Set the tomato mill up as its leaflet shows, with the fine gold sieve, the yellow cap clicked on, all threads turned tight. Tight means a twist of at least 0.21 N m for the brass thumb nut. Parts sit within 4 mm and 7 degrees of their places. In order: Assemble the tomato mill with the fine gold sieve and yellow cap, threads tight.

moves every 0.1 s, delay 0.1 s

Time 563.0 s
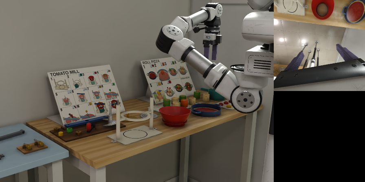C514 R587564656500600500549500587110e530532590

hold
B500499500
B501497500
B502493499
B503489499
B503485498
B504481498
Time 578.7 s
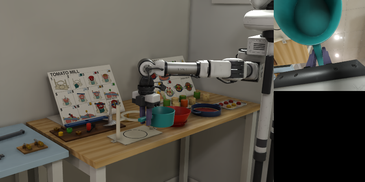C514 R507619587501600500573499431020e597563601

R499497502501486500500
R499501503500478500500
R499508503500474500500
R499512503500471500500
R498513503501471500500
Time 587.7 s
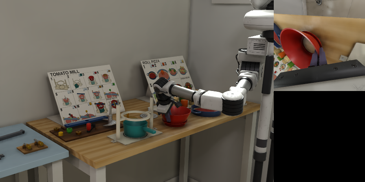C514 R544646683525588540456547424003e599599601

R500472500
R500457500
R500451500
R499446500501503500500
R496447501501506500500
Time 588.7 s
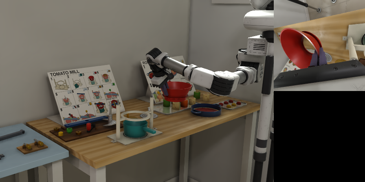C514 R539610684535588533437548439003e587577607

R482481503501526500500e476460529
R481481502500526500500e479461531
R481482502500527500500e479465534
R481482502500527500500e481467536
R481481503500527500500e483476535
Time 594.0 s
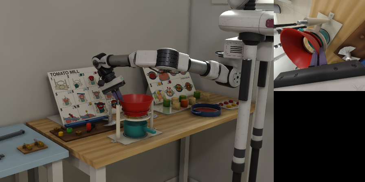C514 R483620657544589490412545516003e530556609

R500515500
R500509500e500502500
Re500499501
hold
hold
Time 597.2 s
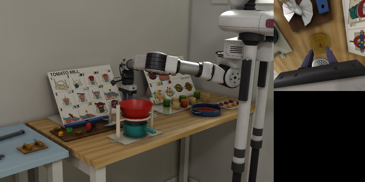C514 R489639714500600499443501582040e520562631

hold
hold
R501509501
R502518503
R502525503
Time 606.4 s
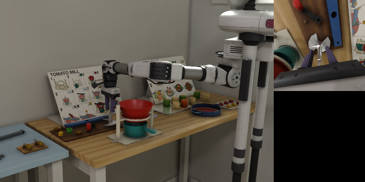C514 R467635686500600500442500582041e524568616

hold
hold
hold
hold
hold
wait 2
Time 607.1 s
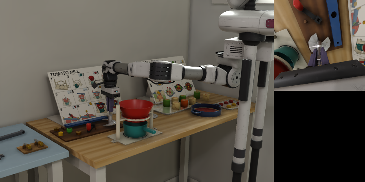C514 R466635686500600500442500582011e524568616

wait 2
R500490500
R500480500
R500471500
R501468499
R503461497500502500500
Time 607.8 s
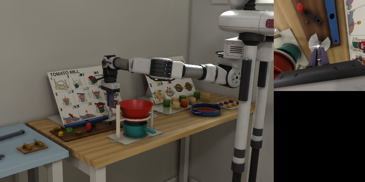C514 R466628686500600500442500582011e524565616

R506453493500505500500
R511448489500508500500
R515448486500511500500
R520452482500514500500
R524457477500517499500
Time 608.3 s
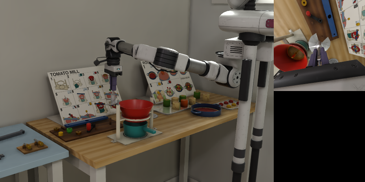C514 R471604681499600500453499588011e529554612

R530468471499521499500
R534480466500525499500
R537491463500527499500
R538498462500528499500
R538506462500528499500
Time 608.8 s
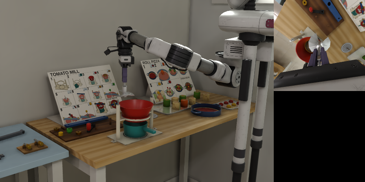C514 R489592664500600500496500600011e543550592

R535512465500525499500e532514464
R523518477500517500500
R511521490500508500500
R503517498
hold
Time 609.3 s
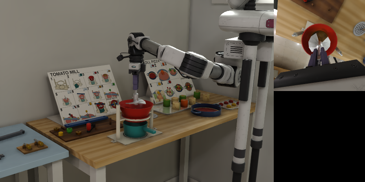C514 R499600653500600501521499598011e553556581

hold
hold
R499507500
R499516501499499501500
R499522501
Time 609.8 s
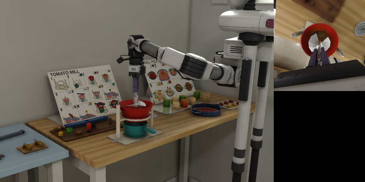C514 R498603653500600500521500598011e552558581

R500522500
R500519500
R500516500
R500513500
R500512500
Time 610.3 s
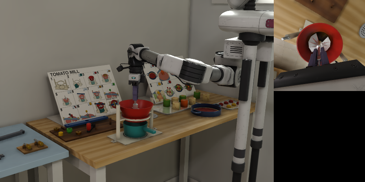C514 R498612654500600500520500598011e552561580

R500507500
R500503500
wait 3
R500499500500500500529
hold
hold
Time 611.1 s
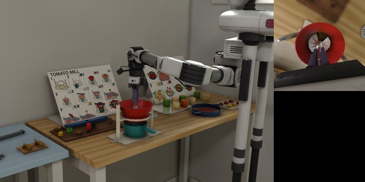C514 R498614653500600500520500598011e552563580

R500500500
hold
hold
R500493500
R500481500
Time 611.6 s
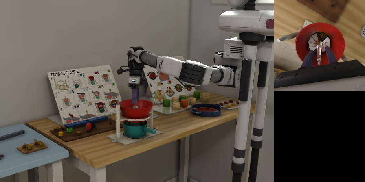C514 R498614653500600500520500598040e552563580

R500466501
R499455501500499500500
R491458508500492500503
R479474518500480500500
R469496527500471500500
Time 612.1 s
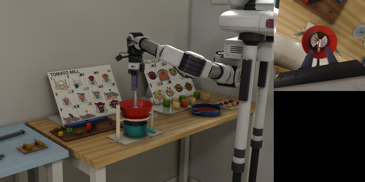C514 R495596657499600500509500600043e549553585

R466516529500469500500
R467528529501469500500
R467532528501469500500
R468534527500470500500
R469537525500472501500
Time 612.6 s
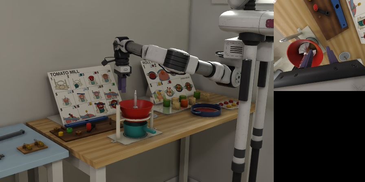C514 R480606670501600500461500592043e538554597

R473541522500475501500
R477545519500479501500
R481548517500482501500
R482548516501483501500
R484542513501485501500
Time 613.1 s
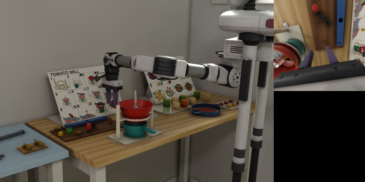C514 R468627680500600499429501571043e527562610

R488533510500488500500
R493522506500493500500
R497510503
hold
hold
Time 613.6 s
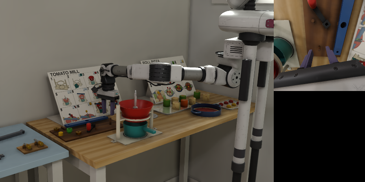C514 R464639684500600500420500560043e524570616

hold
B500503499
B501507496
B502514492
B503520489
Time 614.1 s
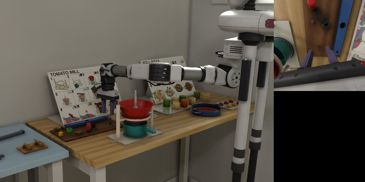C514 R464639684500600500420500560043e523570616

B504525487
B505530485
B505534482
B506538479
B507541478
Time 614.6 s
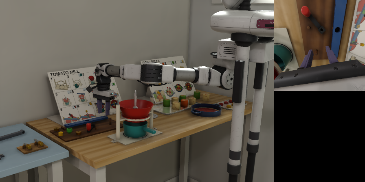C514 R458639684500600500423500564043e514570612

B507543477
B507545476
B507546475
B508546476
B507545476
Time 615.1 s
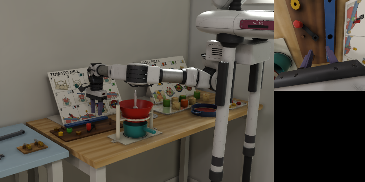C514 R447639684500600500430500571043e496570607

B507543477
B506541478
B506537480
B506534482
B505529484
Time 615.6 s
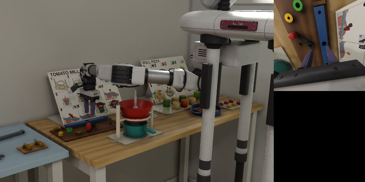C514 R440639684500600500435500576043e484570605

B504525487
B503519489
B502514492
B501508496
hold
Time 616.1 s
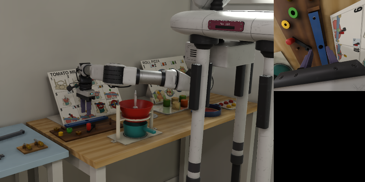C514 R435639685500600500438500578043e476570604

hold
hold
hold
hold
R501508503
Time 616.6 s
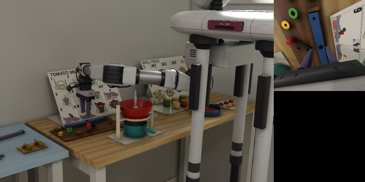C514 R435639685500600500438500578043e475570604

R502517505
R503523506
R502523505
R501520503501501500500
R500516501
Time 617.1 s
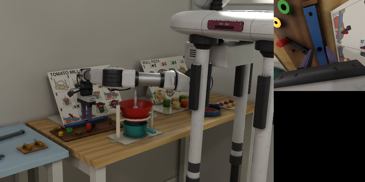C514 R436648687500600500438500578043e475574606

R500510500
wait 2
R500499500500500500460
R500499500500500500460
R500500500500500500460
hold
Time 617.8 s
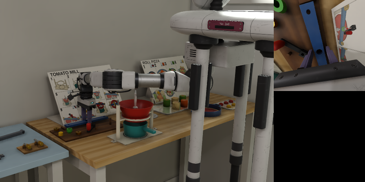C514 R436651687500600500438500579043e475576606

hold
R500500500500500500468
hold
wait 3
R503485498
R508471496
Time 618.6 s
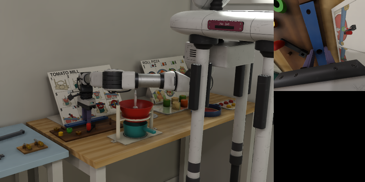C514 R436651687500600500438500579032e475576606

R519459490500499500500
R530459485
R537460481
R540462480500499500500
R542463479
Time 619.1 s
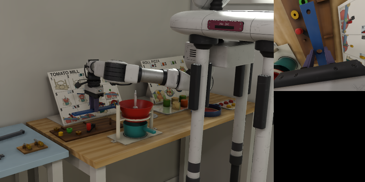C514 R450630680500600501437499578032e478563593

R542463479
R541463479499499499500
R541463479
R542463480500499499500
R543464479
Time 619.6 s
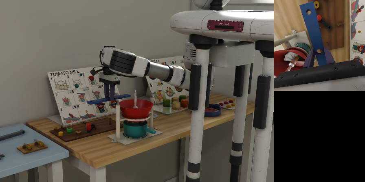C514 R471612669500600500436500577032e487551579

R543465479500499499500
R543466479e516493477
R543469478e513503478
R542474478500499500500e513503479
R537486481e514499482
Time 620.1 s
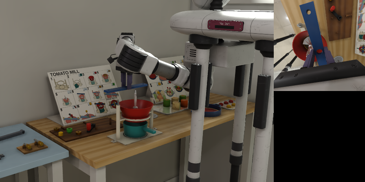C514 R492596658500600501435499576032e495547567

R529496486
R516502492
R506501497500499499500
hold
hold
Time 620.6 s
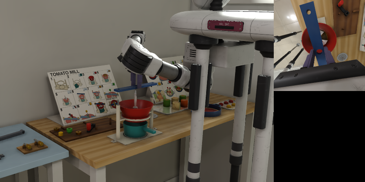C514 R500596654500600500434500575032e498547563

R499508499500501500500
R498518498500501499500
R498524498
R499524499
R500521500
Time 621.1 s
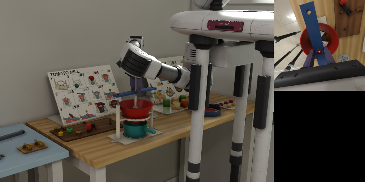C514 R499603653501600500435501576032e497550562

R500518500
R499515500
R498513500
R499508500
hold
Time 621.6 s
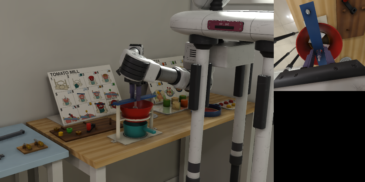C514 R499612653501600500435501576032e496555562

hold
R500500500500500500522
hold
hold
hold
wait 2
